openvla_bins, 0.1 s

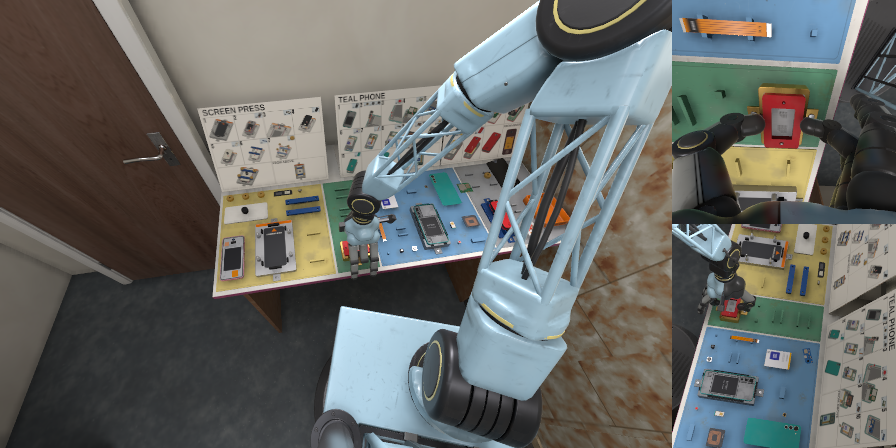R 72 74 879, 0 53 84, 16 83 -53, 43, tips 0 -36 158, 30 95 176, 0 30 160, -30 95 176. Camera 816, 0 -54 -84

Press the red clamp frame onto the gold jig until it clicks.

128 128 128 128 128 128 78 128 127 130 128 128 128 128 129 128 128 128 128
